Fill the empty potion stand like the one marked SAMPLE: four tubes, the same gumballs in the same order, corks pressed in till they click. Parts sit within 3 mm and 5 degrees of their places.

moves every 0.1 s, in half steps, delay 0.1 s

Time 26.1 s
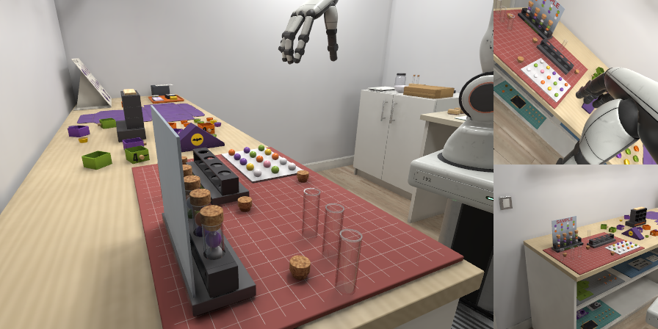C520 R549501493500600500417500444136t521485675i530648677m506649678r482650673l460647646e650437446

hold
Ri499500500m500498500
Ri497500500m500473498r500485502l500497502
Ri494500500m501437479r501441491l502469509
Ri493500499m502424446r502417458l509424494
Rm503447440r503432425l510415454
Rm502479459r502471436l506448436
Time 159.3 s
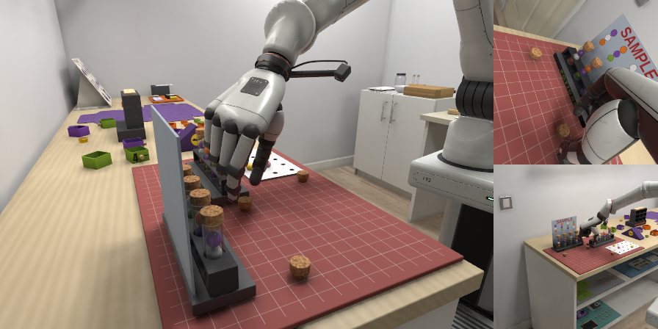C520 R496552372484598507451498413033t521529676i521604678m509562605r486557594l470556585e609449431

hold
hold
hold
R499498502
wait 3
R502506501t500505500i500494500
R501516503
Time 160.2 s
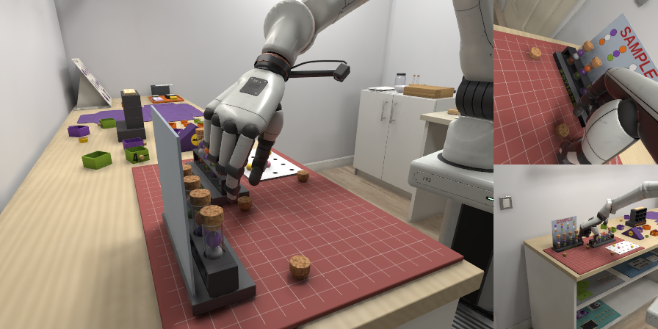C520 R495552372484598507451498413033t521529676i521604678m509562605r486557594l470556585e609449431

R501524503i500494500
R499526502t500504500i500494499
R502520501i500494499
R502512501t500504500i500494500
Rt500504500
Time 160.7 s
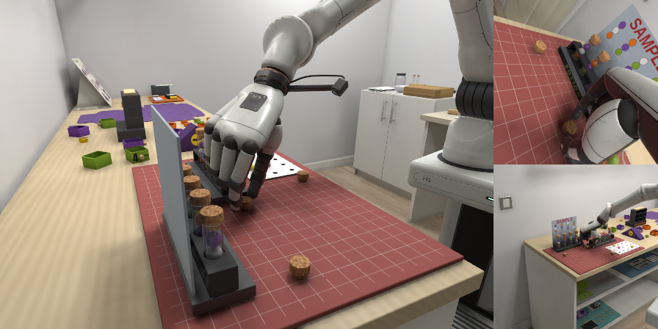C520 R495559372484598507451498413021t521536676i522594678m509562605r486557594l470556585e607451430

Rt500504500i500496500
Rt500504500i500495500
Rt500504500i500495500
Rt500504500i500495500
Rt500504500i501494500
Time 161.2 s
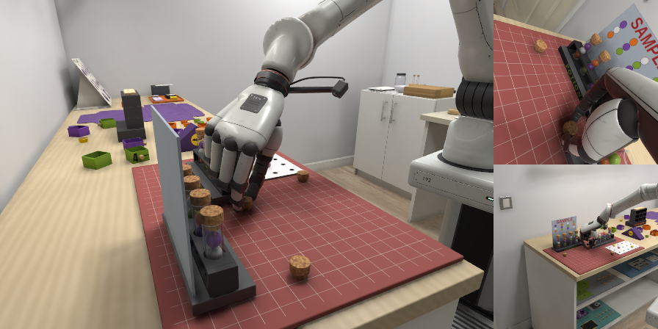C520 R495559372484598507451498413012t522542677i522588678m509562605r486557594l470556585e607451430

Rt500502499i500497499
Rt500507498i501492497m500500497r500500497l500500498
Rt501513496i502487495m500499495r500500496l501500496
Rt501515496i502486496m500500495r500500496
Rt501515496m500500495r500500496l501501496
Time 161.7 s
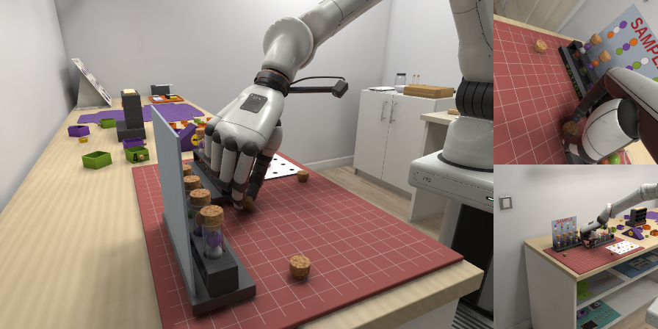C520 R495559372484598507451498413009t522543676i522585678m509562602r486557591l470556582e607451430

R502486501m500500496r500500496l501501496
R501470503m500500496r500500496
R499442504m500500496r500501496l500501497
R495418509m500500496r499501496l500500497
R489406520m500500496r499501496l500501497
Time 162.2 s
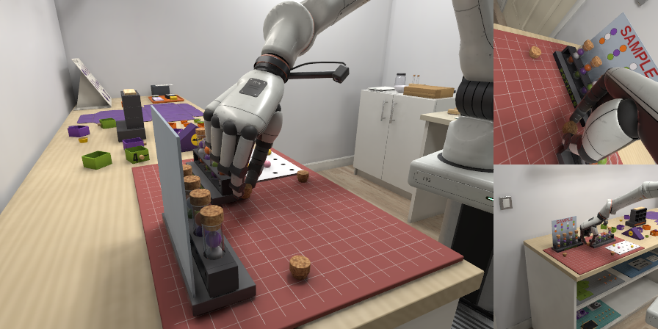C520 R495550373484598506451497413009t522543676i522585678m509563595r487557584l470557576e609449431

R479412531500500500500m500500496r499501497l500501497
R469434544m500501496r500502498l500501498
R464462551
R469484544m500501498r500502499l500501499
R476494534
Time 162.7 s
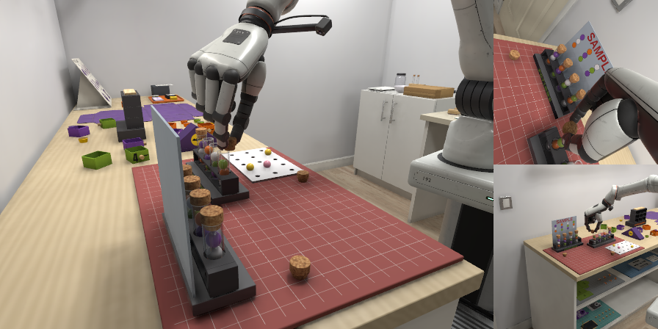C520 R487533383483598506451497413010t521543676i522585678m509564590r486559581l469558573e610448434

R487504519r499502499
R497510510
R501508503
hold
hold
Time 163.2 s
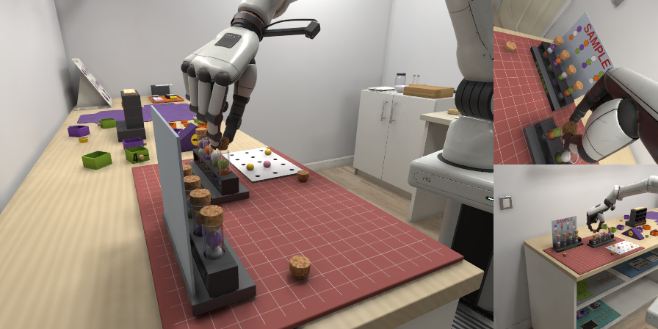C520 R485535387484598506451498413010t521543676i522585678m509564589r485561580l469559572e607450436

hold
R502502501
R502504501
R502506501
R502506501
R502508501
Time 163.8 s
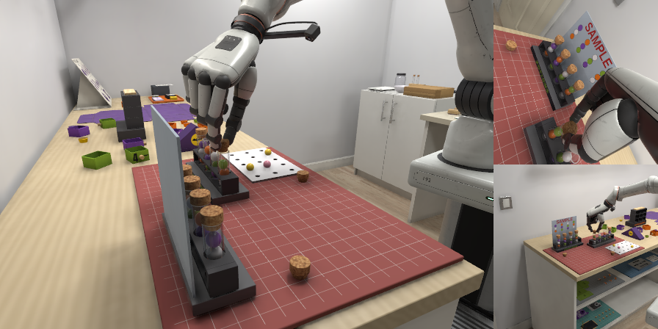C520 R485536387484598507451498413010t521543676i522585678m509564589r485561580l469559572e607450435

R502506501
R502506501
R502504501
R502502501
hold
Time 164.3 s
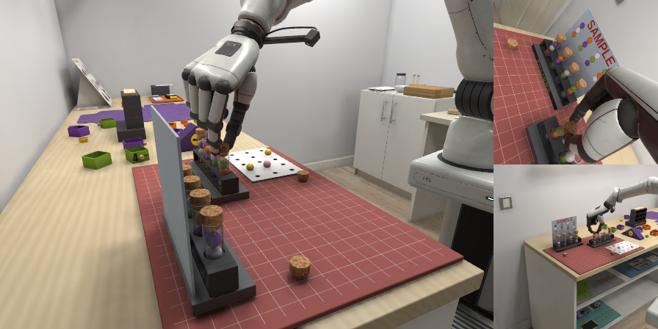C520 R485538387484598506451498413010t521544676i522585678m509564589r485561580l469559572e606450435

hold
R502506501t503522493i504479492m500500501
R502510501t503528491i505473489
R502514501t503528491
R502520501t503529491i504472489m500500499
R504522501
R504524501
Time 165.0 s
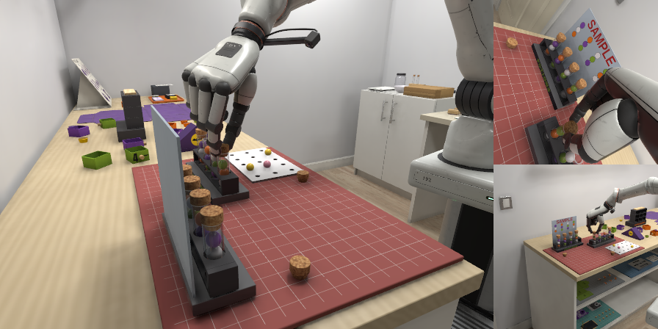C520 R485538386483598506451497413009t521544676i522584678m510564590r485561580l469559572e606450435

hold
R502522501
R502516501
R502508501
R501504503
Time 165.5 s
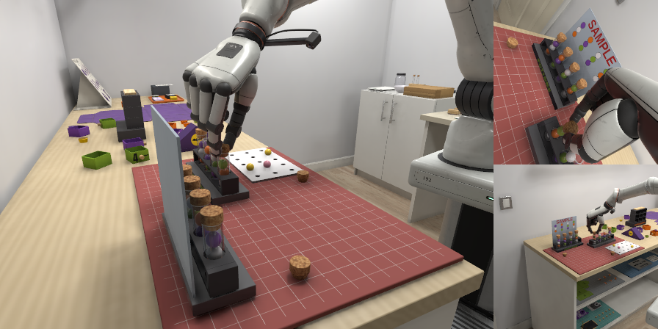C520 R485538386483598506451497413009t521544676i522584678m510564589r485561580l469559572e606450435

R501500503
hold
R502500501
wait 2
Rt501515496i502485495
R502498501t500500499i500499500
Rt500499500i500501500
Rt500499500i500501500
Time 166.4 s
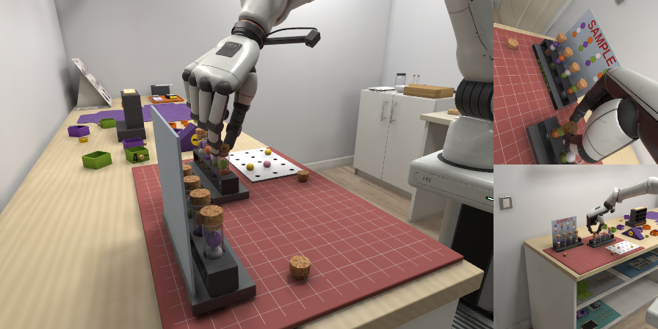C520 R485538386484598506451498413012t520542676i522586678m510564589r485561580l469559572e606450435

Rt501499500i500502500
R501496503t500498500i499502500
R501486503t500492500i499511499m500499506r500497504l501497503
R502474501t500487500i499515499r501496505l501496505
R511464504i500514500m499498511r500498508l501498508
R524464510499500497500t501495500m499500506r500499505l501499506
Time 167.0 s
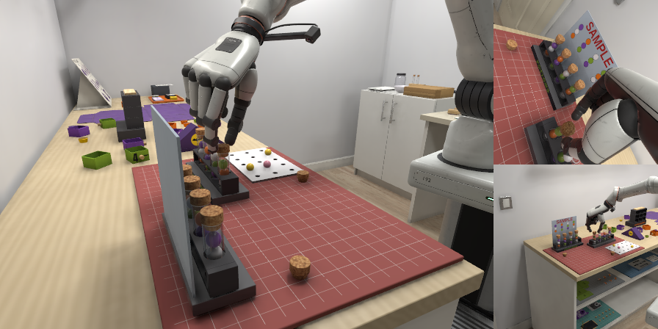C520 R485535387483598506451497413025t521534676i521597677m510563594r486558583l469556575e607450435

R548480522497500495500m499500508r500500503l501499504
R568506531498500493500m500500503r500500503l500500503
R582524538496500492500m500500503r500500503l500500503
R590530540495500490500m500500502r500500503
R594532541494498487500r500500503
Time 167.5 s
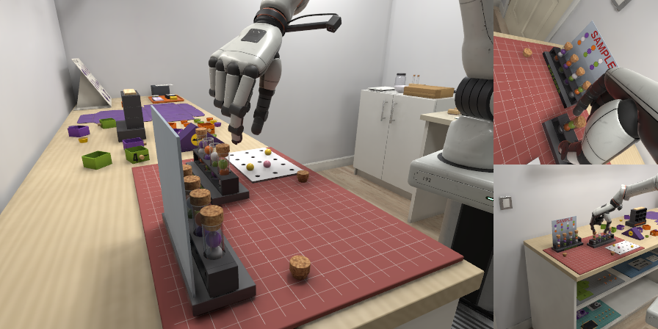C520 R499533393487599504451497413033t521529676i522604678m509562603r486557591l469555583e619443439

R593532543494498485500m500500502l501500501
R584538538496500486500
R572546532497500489500
R548550522499500491500
R526548511
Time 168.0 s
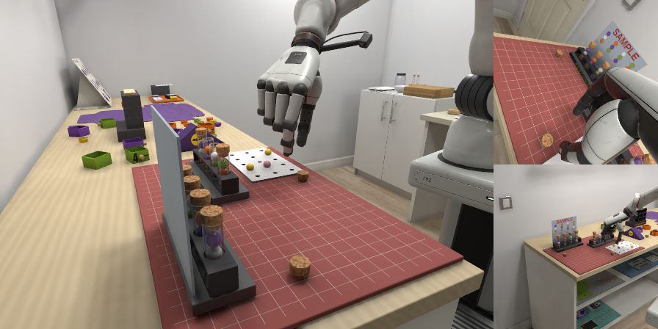C520 R523544403496600499451497413033t521529676i522604678m509562605r486557593l470555585e633439443

R511538504
R504522501
R501508503
R501502503
hold
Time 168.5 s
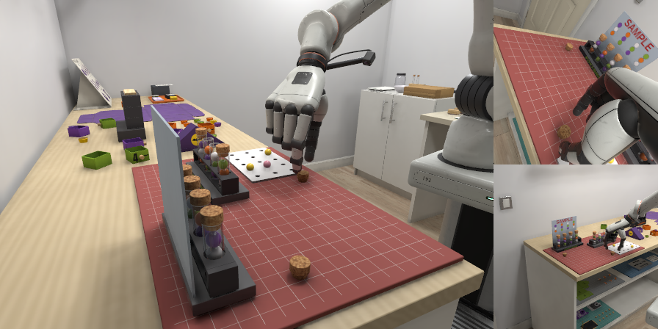C520 R527552404498600498451498413033t521529676i522604678m509562605r486557594l470555585e631439443

hold
R502506501t500502500i500498500
R502514501t500504500i500495500
R502524501t500504500
R500528500498500499500t500504500i500495500
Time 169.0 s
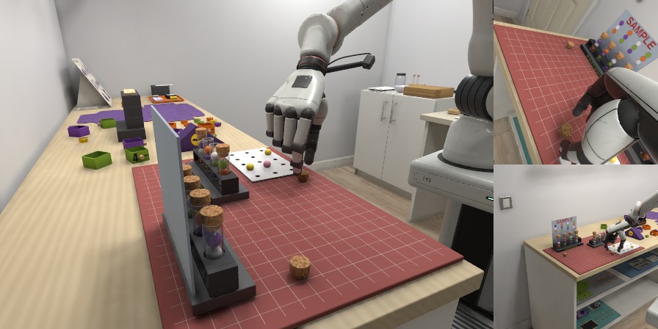C520 R527554404498600499451498413029t522531676i522602678m509562605r486557594l470555585e630440443

R500522500t500503500i500495500
R501512503t500503500
R502504501t499503500i499495500
R502500501t499503500i499495500
Rt500503500i500495500
